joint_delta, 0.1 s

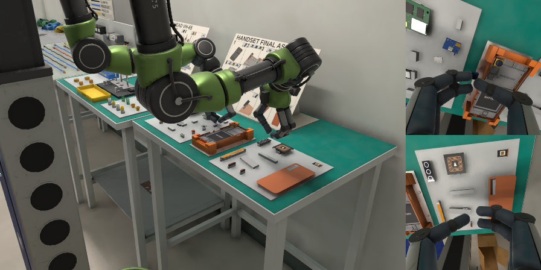R joints 8 0 100 41 -103 90, 459 -204 97, 0 0 -100, 0 -100 0, 10, tips 0 -14 129, 12 13 131, -12 13 131. L joints -15 2 89 36 -73 113, 480 54 43, 0 1 -100, 23 -97 -1, 1, tips 0 9 130, 12 -11 131, -12 -7 130. Torso joints 735. Base. Camera -229 -817 527, 54 73 -43, 80 -60 -2

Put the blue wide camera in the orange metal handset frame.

R500499501500500500499t500500500i500499500m500499500 L466538448502524506499t500498499i500503499m500500500 B500500500
